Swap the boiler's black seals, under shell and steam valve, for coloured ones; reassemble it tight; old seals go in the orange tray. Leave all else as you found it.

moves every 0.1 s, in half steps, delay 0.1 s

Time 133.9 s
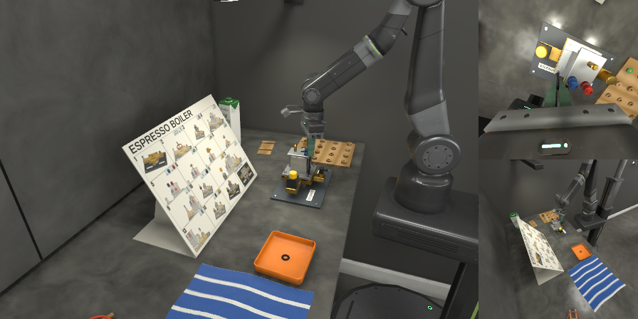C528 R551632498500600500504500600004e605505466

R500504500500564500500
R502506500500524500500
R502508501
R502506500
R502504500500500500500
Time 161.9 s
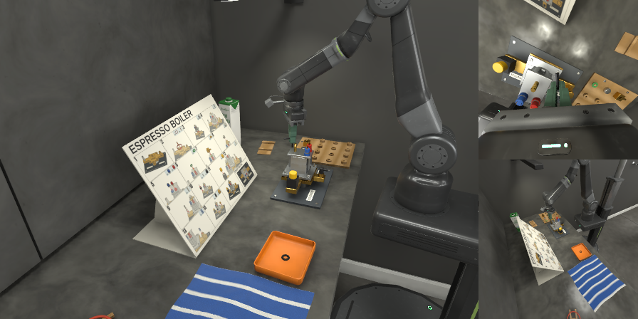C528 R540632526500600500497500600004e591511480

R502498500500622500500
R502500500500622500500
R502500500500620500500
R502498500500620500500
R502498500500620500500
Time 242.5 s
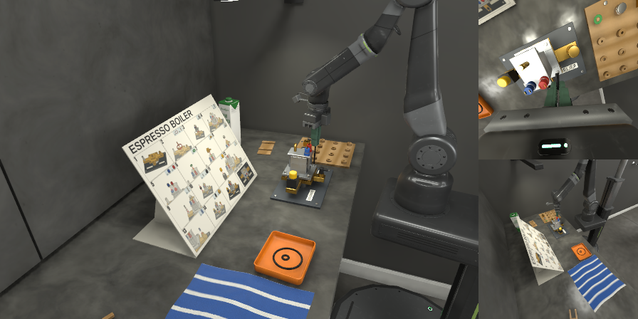C528 R560631517501600500565499576004e604505472

R502506500
R502506500
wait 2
R502500500
R502496500500494498500
R502494500500460500500
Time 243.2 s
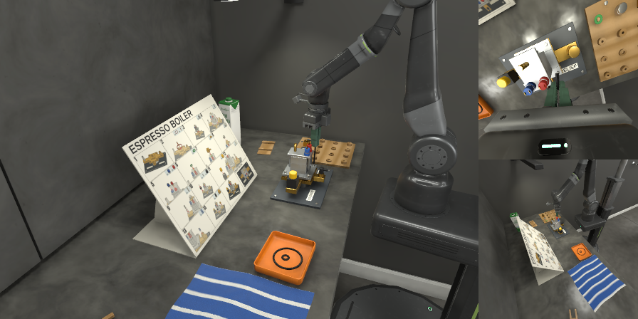C528 R560632517500600500565499576004e604505473

R500496498500426500500
R500498498500410500500
R500500498502412500500
R502502500500444500500
R502504500500480500500
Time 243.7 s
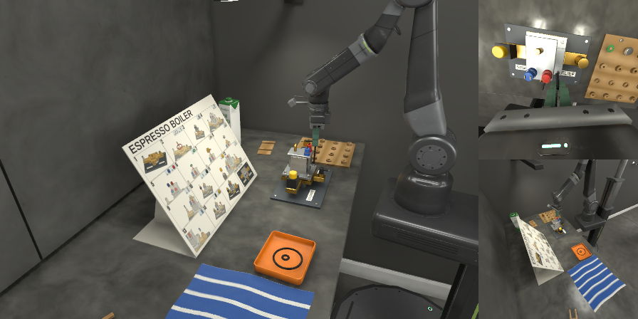C528 R560632517500600501510499599004e604505472

R500506500
R502506500
R502506500
hold
hold
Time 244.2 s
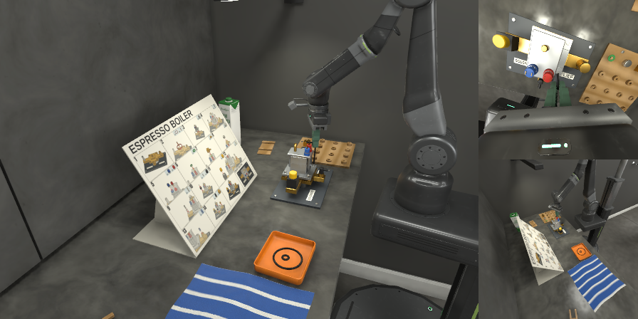C528 R560633517500600501502499600004e603505473

R502502500500548500500
R502502500500596500500
R502502500500618500500
R502502500500620498500
R502502501500620498500
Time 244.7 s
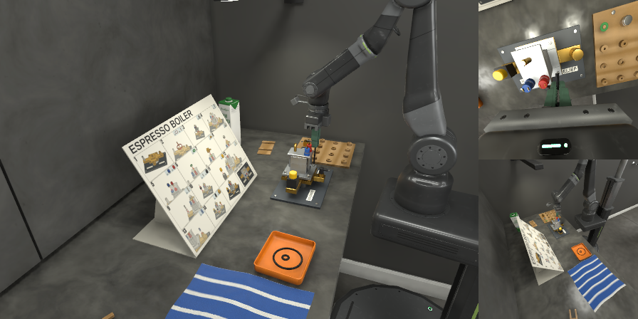C528 R560633517500600501563499578004e603506473

R504502499500622500500
R504502499500622500500
R504502499500620500500
R504502499500620498500
R504502499500620498500
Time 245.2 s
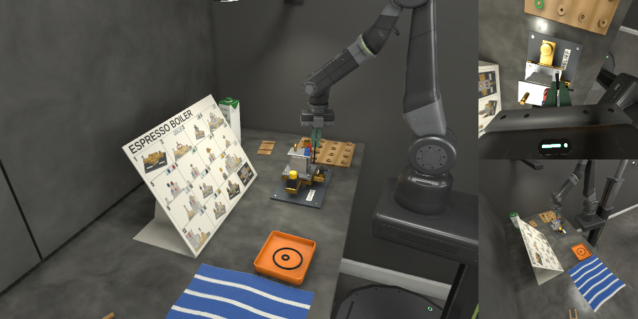C528 R560633517501600500598499480004e603506473

R504502499500620500500
R503502497500622500500
R501502498500622500500
R501502498500620498500
R501502498500620500500
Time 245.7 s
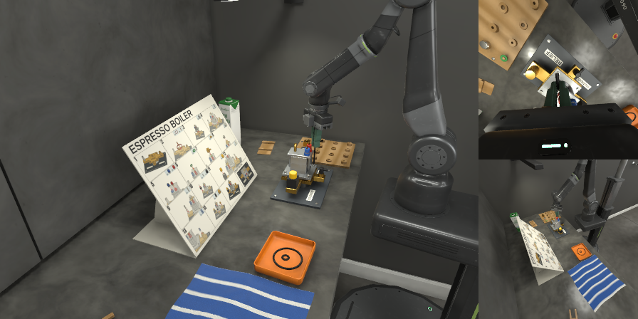C528 R560633517500600499527499404004e603506473

R501500498500612500500
R501494498500572500500
R502488500498520500500
R502488500498460500500
R502494500500416500500
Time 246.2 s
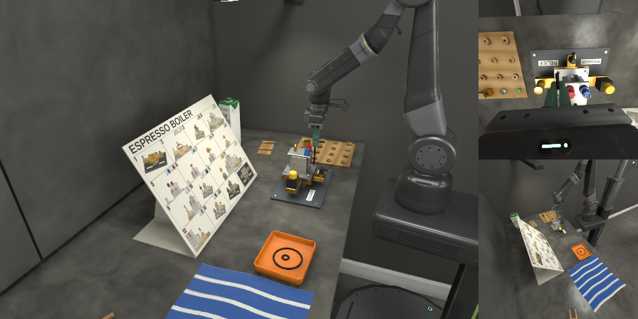C528 R560632517499600499469499405004e605505473

R500498500500394500500
R500500500500390500500
R500500502500392500500
R500498500500392500500
R500498500500390500500
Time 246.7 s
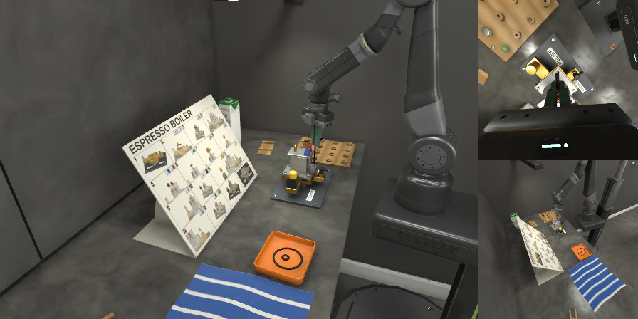C528 R560631517500600499560499420004e604505473

R500500500500390500500
R500500500500390500500
R500500500500392500500
R502498500500392500500
R501498498500390500500
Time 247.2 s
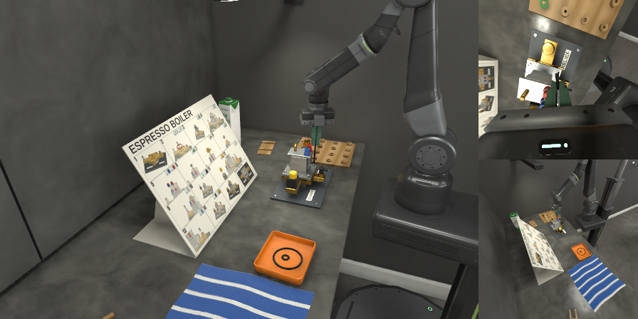C528 R560631518501600500600499508004e604505473

R500500498500390500500
R500500498500390500500
R500500500500390500500
R502500500500398500500
R502504500500436500500
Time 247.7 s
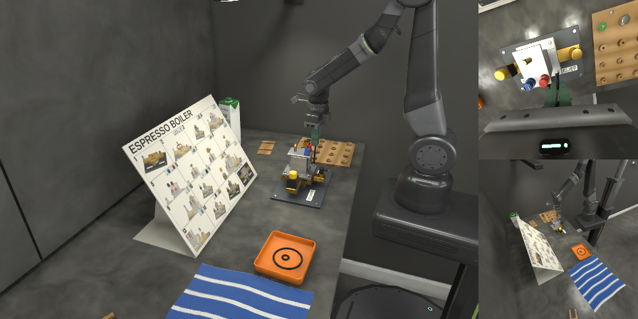C528 R560631517501600501546499589004e604505472

R501506498500476500500
R500508498
R500506500
R502504500
hold
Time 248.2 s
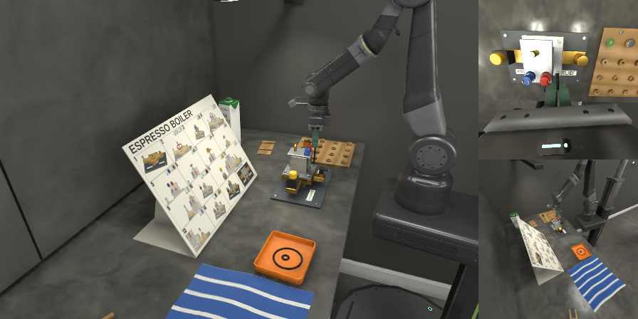C528 R560633517500600501528499596004e603506473

hold
R502502500500544500500
R502502500500590500500
R502502500500608500500
R502502500500610498500
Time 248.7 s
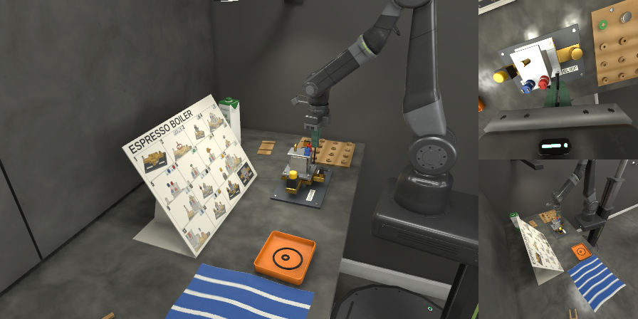C528 R560633517500600501572499570004e603506473

R502502500500610498500
R504502499500610500500
R504502499500612500500
R504502499500612500500
R502502500500610498500
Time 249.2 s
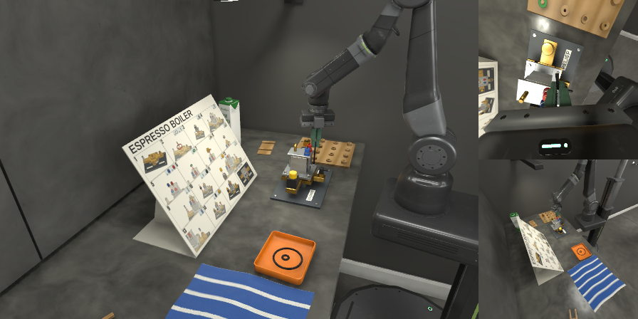C528 R560633517501600500597499476004e603506473

R504502499500610500500
R504502499500612500500
R504502499500612500500
R501502498500612498500
R501502498500610498500
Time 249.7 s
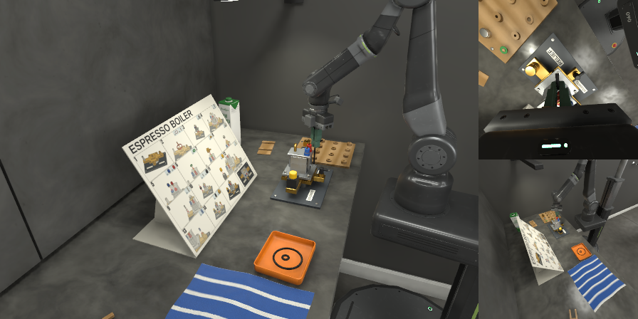C528 R560633517500600499541499409004e603506473

R501502498500610500500
R501500498500604500500
R501494498498566500500
R502488500498518500500
R502488500500460500500
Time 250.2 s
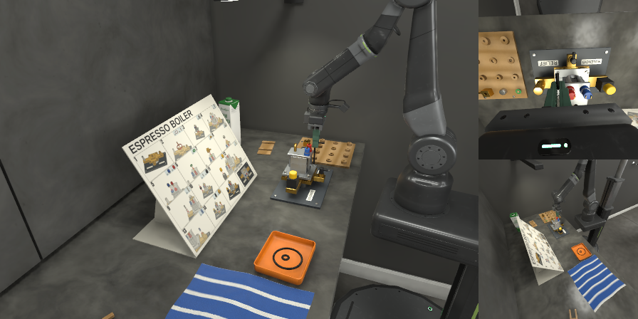C528 R560632517499600499465499407004e604505473

R502494500500416500500
R502498500500394500500
R500500500500390500500
R500500500500390500500
R500498500500392500500
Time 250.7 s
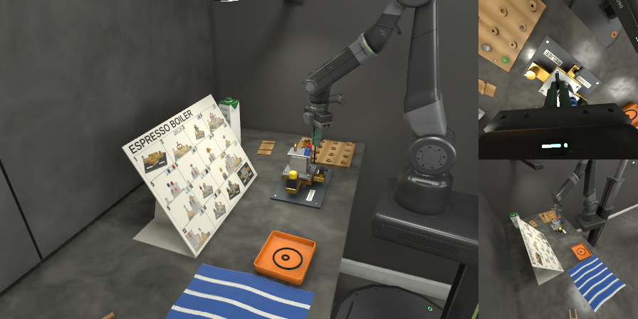C528 R560631517500600499543499410004e605505473

R500498500500392500500
R500500500500390500500
R500500500500390500500
R500500500500392500500
R500498500500392500500
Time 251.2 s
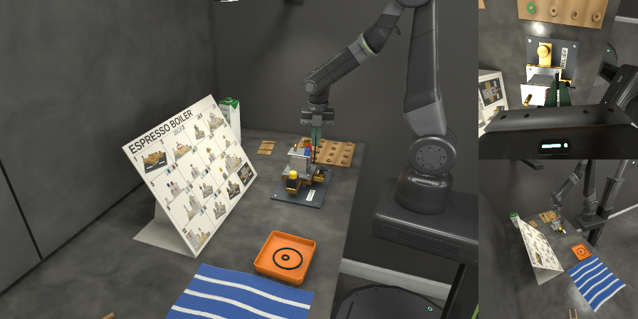C528 R560631517501600500599499488004e604505473

R500498500500390500500
R500498498500390500500
R501500498500390500500
R501502498500390500500
R502502500500398500500
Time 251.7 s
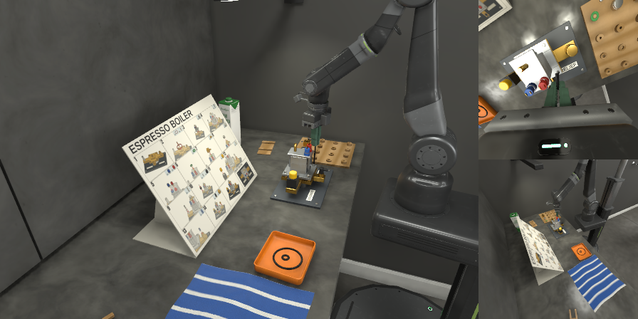C528 R560631517501600501563499578004e604505472

R500504500500436500500
R500506500500476500500
R501506498
R501506498
hold
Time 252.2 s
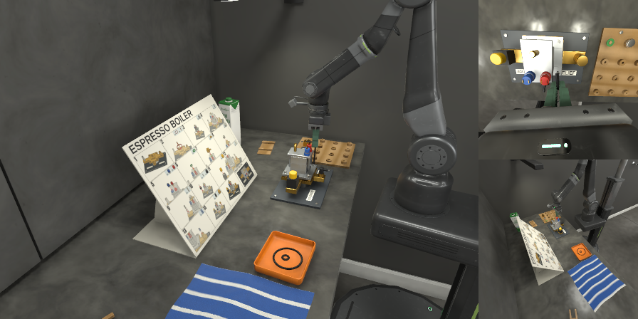C528 R560633517500600501529499596004e604505473

hold
R502502500500544498500
R502502500500588498500
R502502500500608500500
R502502500500610500500
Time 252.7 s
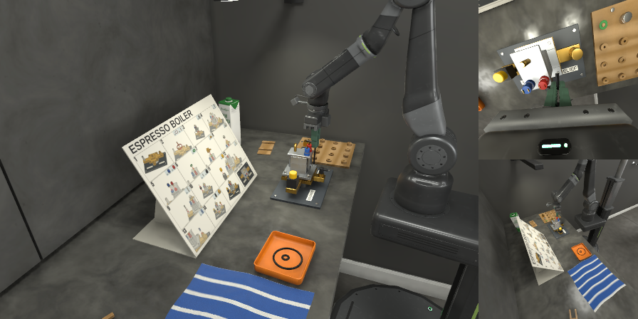C528 R560633517501600501564499577004e603506473

R504502499500612500500
R504502499500612500500
R504502499500610500500
R504502499498610499500
R502502500498612499500
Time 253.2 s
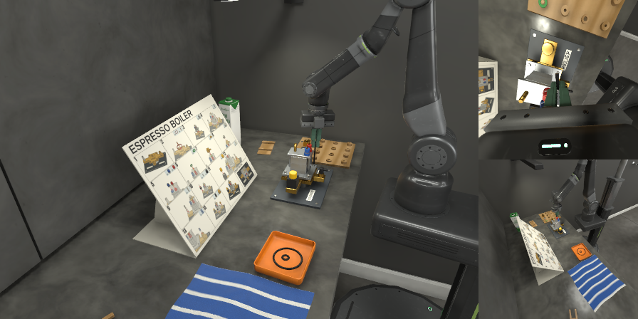C528 R560633517501600500599499487004e603506473

R502502500500612498500
R503502497500612500500
R503502497500610500500
R503502497500610500500
R501502498500612498500
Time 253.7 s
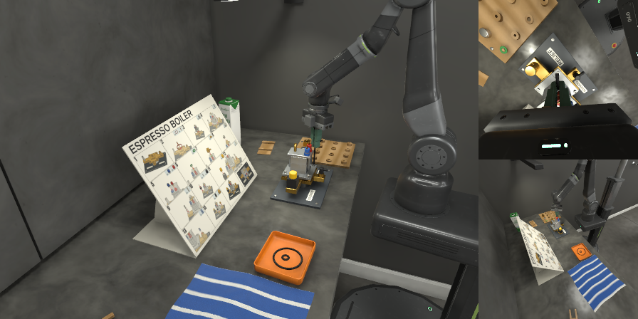C528 R560633517500600499542499409004e603506473

R501502498500612498500
R501500498500604500500
R501494498500566500500
R502488500498518500500
R502488500498460500500
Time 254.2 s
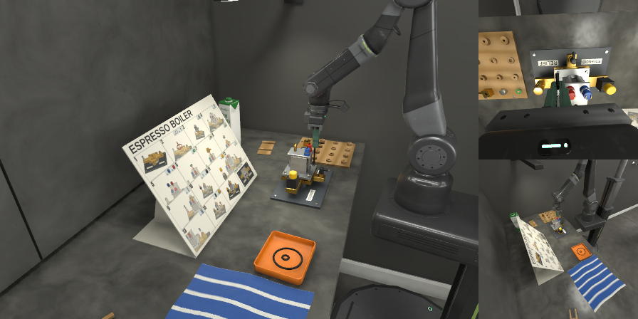C528 R560633517500600500464499407004e604505473

R502494500500414500500
R502498500500394500500
R500500500500392500500
R500500502500392500500
R500498500500390500500
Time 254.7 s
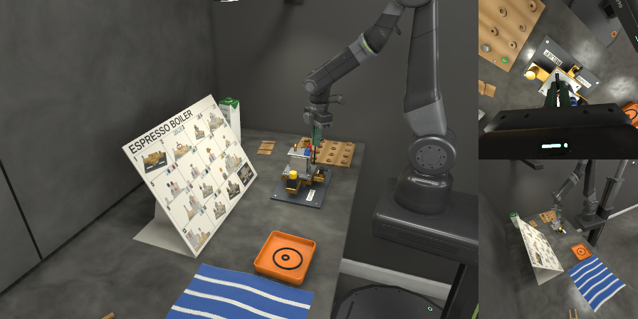C528 R560632517500600499543499410004e604505473

R500498500500390500500
R500500500500390500500
R500500500500390500500
R500500500500392500500
R500498500500392500500
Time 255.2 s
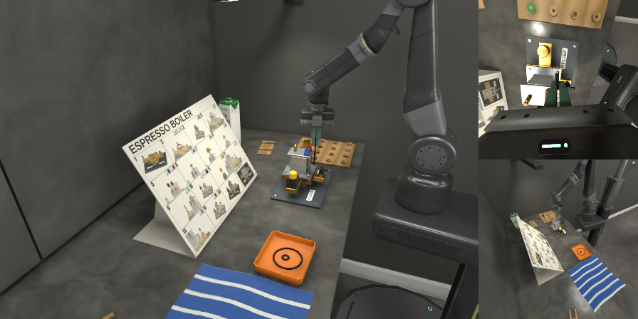C528 R560632517501600500599499488004e604505473

R500500498500390500500
R500500498500390500500
R501500498500390500500
R502500500500390500500
R502500500500398500500
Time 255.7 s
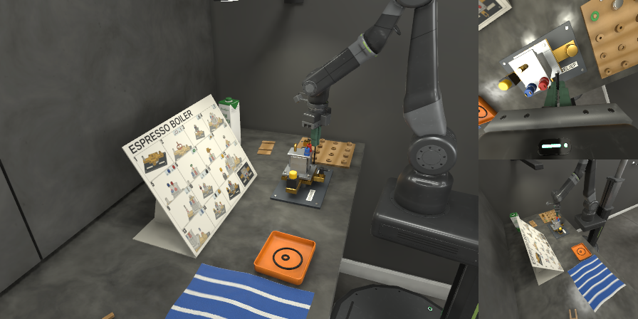C528 R560632517501600501563499578004e604505472

R500504500500436500500
R500506498500476500500
R501506498
R502506500
hold
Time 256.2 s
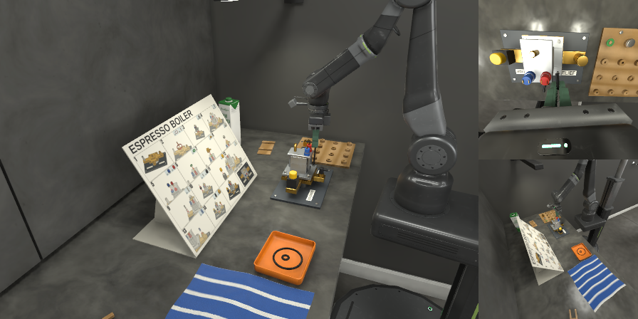C528 R560633517500600501528499596004e603506473

hold
R502502500500544500500
R502502500500590500500
R502502500500608498500
R502502500500610498500
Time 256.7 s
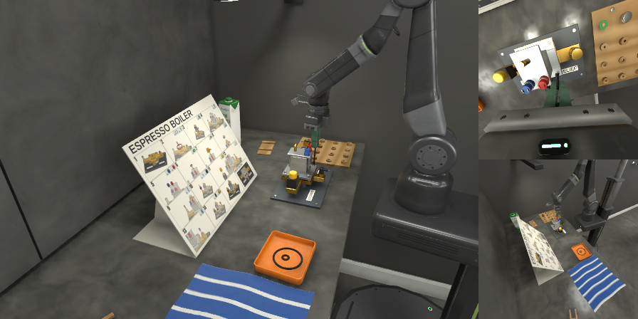C528 R560633517500600501565499576004e603506473

R502502500500610500500
R504502499500612500500
R504502499500612500500
R504502499500612500500
R504502499500610498500
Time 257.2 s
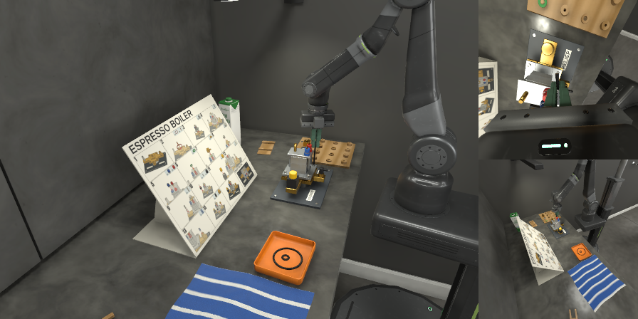C528 R560633517501600500599499486004e603506473

R502502500500610498500
R501502498500612500500
R503502497500612500500
R503502497500610500500
R501502498500610500500
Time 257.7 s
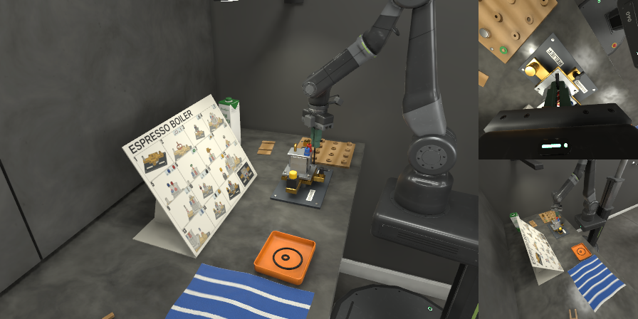C528 R560633517500600499541499409004e603506473

R501502498500612498500
R501500498498604500500
R502494500498566500500
R502488500500518500500
R501488498500460498500
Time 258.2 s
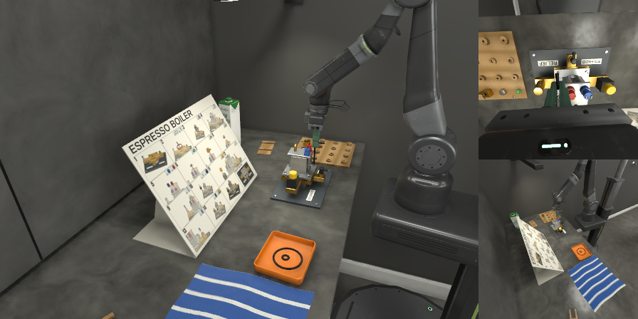C528 R560633517499600499464499407004e604506473

R502494500500414500500
R500498500500394500500
R500500500500392500500
R500500500500390500500
R500500502500390500500
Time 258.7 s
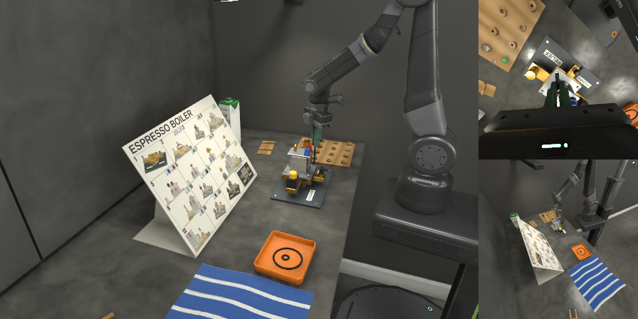C528 R560632517501600499543499410004e604505473

R500498500500392500500
R500498500498392500500
R500498500498390500500
R500500500500390500500
R500500498500390500500
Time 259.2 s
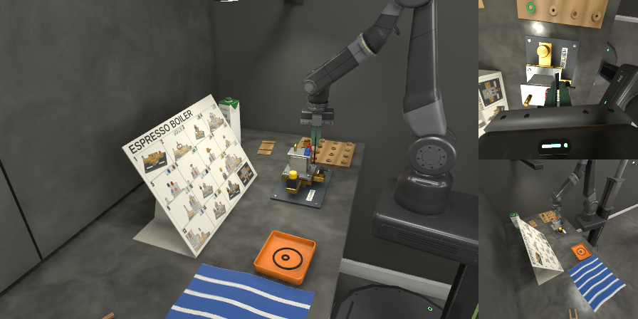C528 R560632518501600499599499488004e604505473

R501500498500390500500
R502500500500390500500
R500500500500392502500
R500500498500392500500
R501500498500398500500
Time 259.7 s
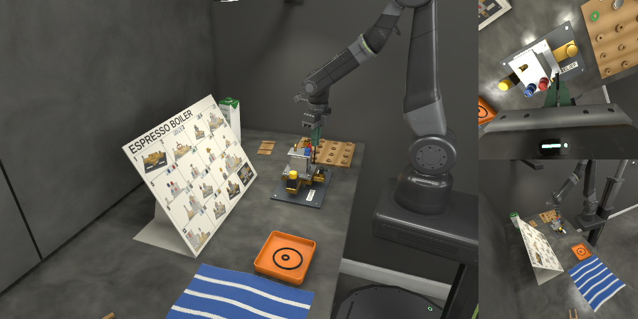C528 R560632517501600500563499577004e604505473

R501504498500434500500
R502506500
R500506500500496500500
R500506500
hold
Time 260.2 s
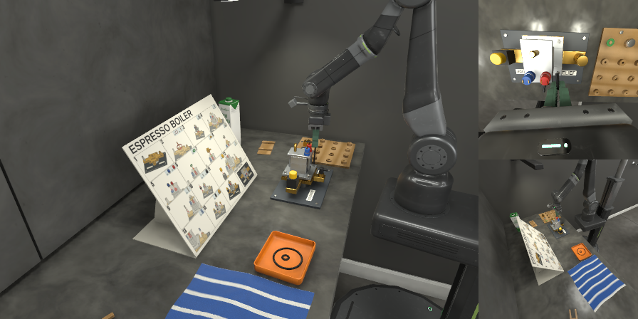C528 R560633517500600501528499596004e603506473

R502502500
hold
hold
R502502500500544500500
R502502500500590500500
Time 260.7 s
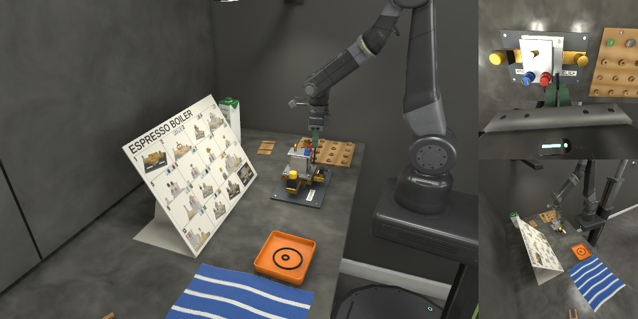C528 R560633517500600501531499595004e603506473

R502502500500610500500
R502502500500610498500
R502502500500610498500
R504502499500612500500
R504502499500612500500
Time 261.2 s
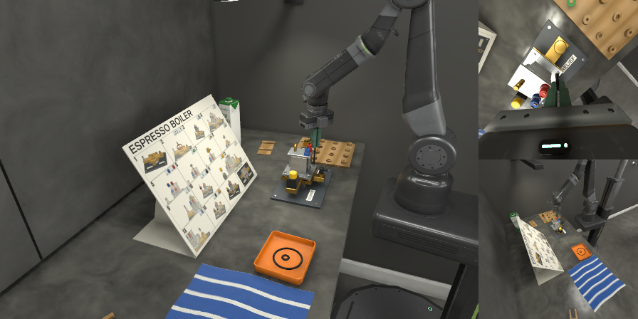C528 R560633517501600500596499527004e603506473

R504502499500612500500
R504502499500612498500
R503502497500612500500
R503502497500610500500
R501502498500610500500
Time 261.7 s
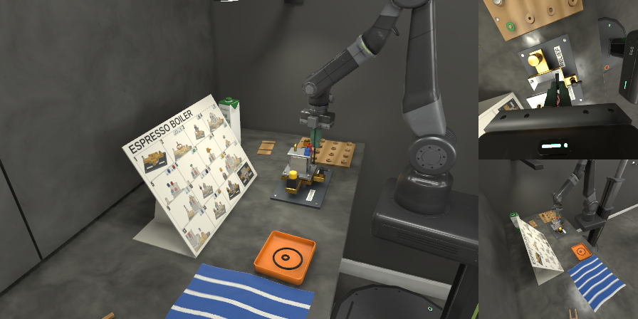C528 R560633517500600500574500432004e603506473

R501502498498612499500
R501502498498612499500
R501502498500612500500
R501500498500604500500
R501494498500566500500
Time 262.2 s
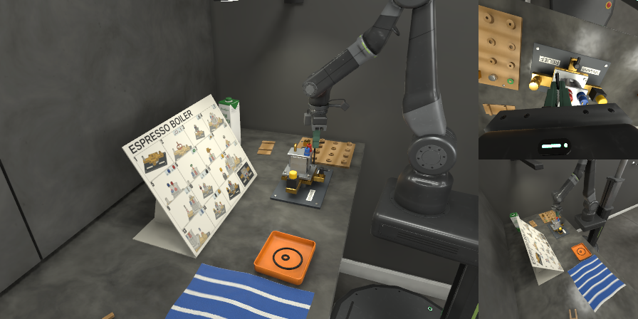C528 R560633517499600499482499402004e603506473

R502488500498518500500
R502488500500460500500
R502494500500414500500
R500498500500394500500
R500500500500392500500
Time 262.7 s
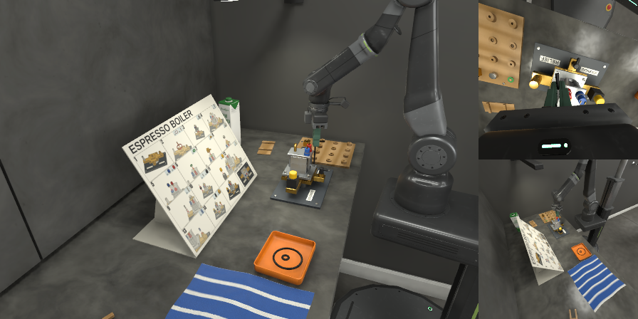C528 R560632517500600499505499400004e604505473

R500500500500392500500
R502500500500390500500
R502498500500390500500
R500498500500390500500
R500500500500392500500
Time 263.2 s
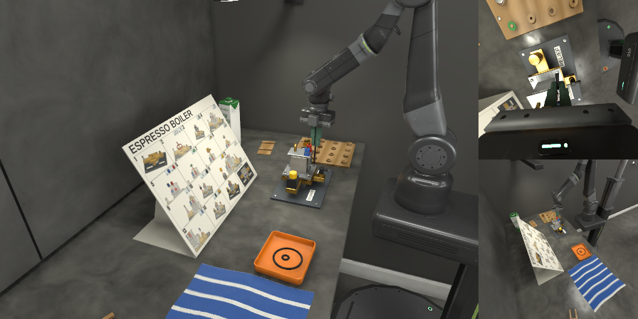C528 R560632517501600499587499450004e604505473

R500500500500392500500
R500500500500390500500
R500498500500390500500
R500498498500390500500
R500500498500390500500
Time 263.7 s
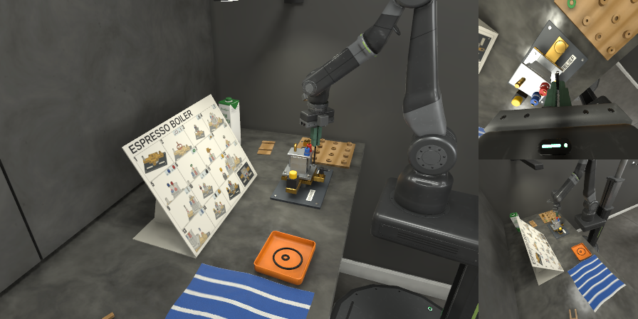C528 R560632518501600500588499547004e604505473

R501500498500390500500
R502502500500398500500
R500504500500436500500
R500506500500476500500
R500506498
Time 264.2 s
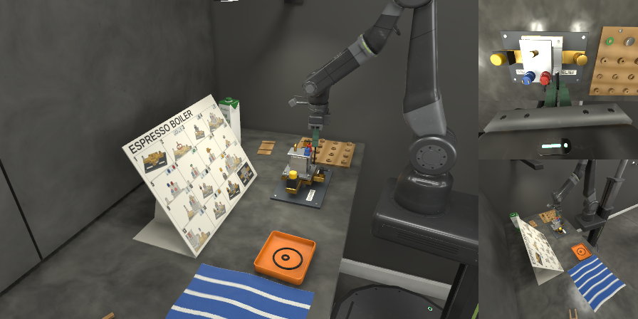C528 R560632517501600500529499596004e604505473

R501506498
R502504500
hold
hold
R502502500500544500500
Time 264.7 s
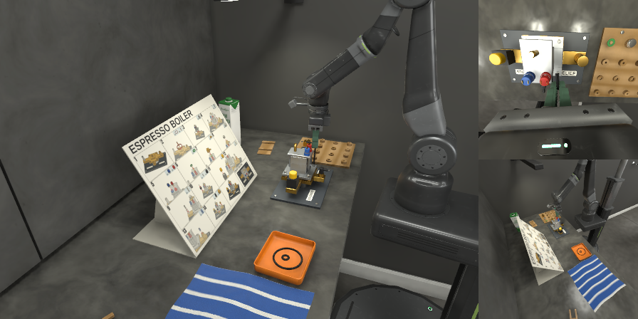C528 R560633517500600500528500596004e603506473

R502502500500590500500
R502502500500608498500
R502502500500610498500
R504502499500610500500
R504502499500612500500
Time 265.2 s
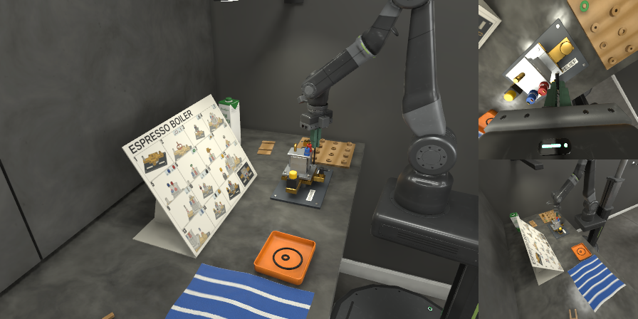C528 R560633517501600500589499545004e603506473

R504502499500612498500
R502502500500610498500
R504502499500610500500
R503502497500612500500
R503502497500612500500
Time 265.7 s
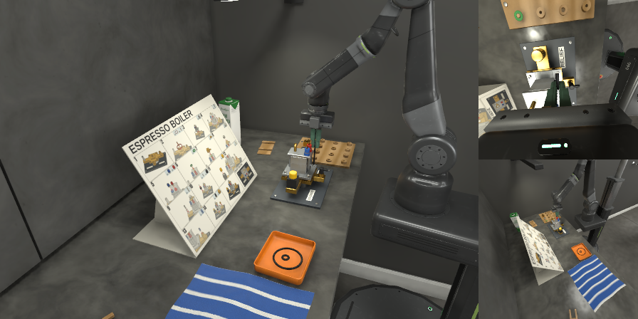C528 R560633517500600499586499449004e603506474

R501502498500610498500
R501502498498610499500
R501502498498610500500
R501502498500610500500
R501500498500604500500
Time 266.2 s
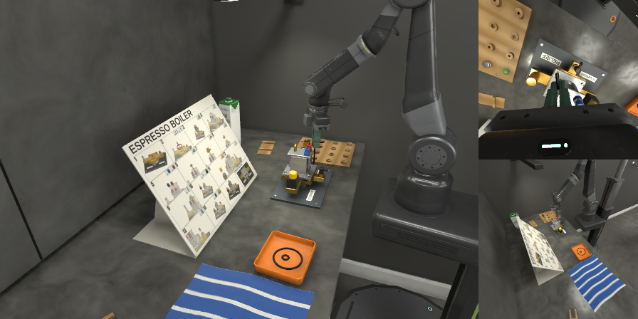C528 R560633517499600499502499400004e603506474

R501494498500566500500
R502488500500518500500
R502486500500464498500
R502486500500422500500
R502496500500402500500
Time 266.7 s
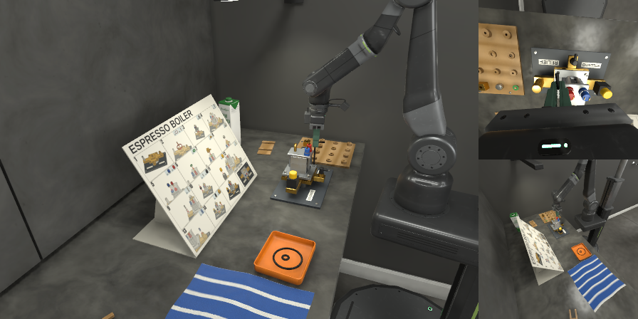C528 R560632517500600499483499401004e604505473

R502500500500398500500
R500500500500398500500
R500502500498404500500
R500506500500438500500
R502506500
